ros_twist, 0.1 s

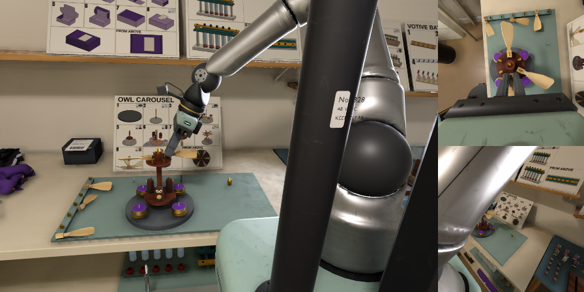R 415 300 998, 0 44 -90, 100 -1 0, 11. Camera -304 291 1295, 92 -17 -36, -16 -99 4

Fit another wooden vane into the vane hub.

twist: {linear: {x: 0.001, y: -0.001, z: -0.016}, angular: {x: 0.04, y: -0.02, z: 0.04}}
gripper: {position: 0.007}
